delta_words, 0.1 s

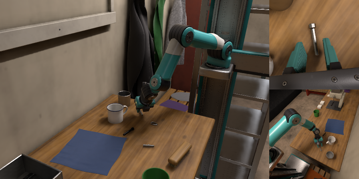R 50 629 1129, -16 81 57, 96 0 27, 34. Camera 671, 1 42 91, 100 -2 0

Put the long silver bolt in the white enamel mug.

R down 2
